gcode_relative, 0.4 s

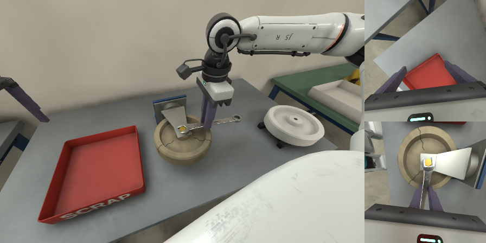R 377 -259 129, 0 0 -100, 97 -25 0, 20. L 540 240 173, 0 0 -100, 81 -59 0, 128. Base. Head -29 46. Camera 141 -39 452, 62 -33 -71, -48 -88 0

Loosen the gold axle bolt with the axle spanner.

T1 G91 G1 X-0.2 Y-7.6 Z-0.1 A0.0 B0.0 C0.0 S0.0
